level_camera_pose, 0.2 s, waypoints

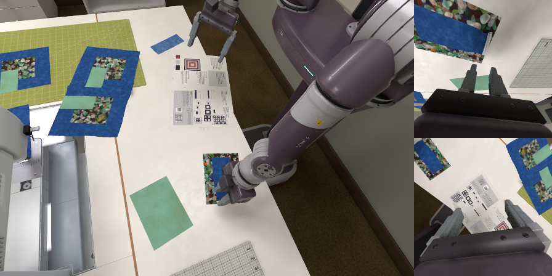R 38 433 549, -30 91 -28, -91 -18 37, 94. L 97 603 144, -30 94 -14, 22 -7 -97, 30. Camera 676, 8 87 48, 100 -9 0
R510608387470591472409482537094 L524651286470594486522493403030

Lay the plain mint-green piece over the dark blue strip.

R509608387 L515649281472594480533490406030
